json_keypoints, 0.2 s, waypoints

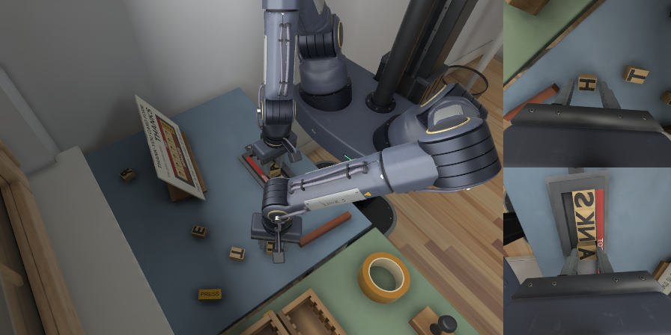R 352 -72 50, 0 0 -100, 99 -13 0, 33. L 508 94 33, -1 0 -100, 66 -75 -1, 48. Base. Camera 791 314 849, -40 -43 -81, -74 67 1
{"right": {"points": [351.9, -72.4, 170.2, 325.6, -68.7, 50.2, 377.9, -75.7, 50.1]}, "left": {"points": [508.6, 93.6, 153.0, 530.2, 68.6, 32.8, 485.2, 119.1, 33.2]}, "base": [0.0, 0.0, 0.000]}

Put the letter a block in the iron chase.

{"right": {"points": [353.5, -71.6, 157.6, 343.9, -69.2, 37.5, 364.1, -72.0, 37.6]}, "left": {"points": [508.0, 93.7, 147.2, 529.7, 68.7, 27.0, 484.7, 119.3, 27.4]}}
